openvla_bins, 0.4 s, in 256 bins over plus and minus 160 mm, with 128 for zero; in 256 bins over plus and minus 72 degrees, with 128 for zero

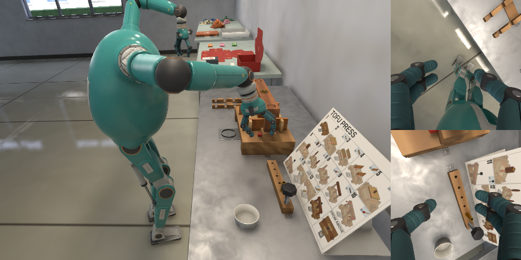R 253 7 931, 39 80 45, 88 -19 -43, 60, tips 0 -39 145, 12 37 147, -12 38 147. L -70 -468 1488, 5 86 51, 71 33 -62, 56, tips 0 37 146, 12 -36 147, -12 -36 146. Base. Camera 1418, -5 -86 -51

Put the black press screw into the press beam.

143 161 85 116 88 118 122 128 128 128 128 128 128 128 128 128 128 128 128 128 128 128 114 128 128 128 128 128 128 128 128 128 128 128 128
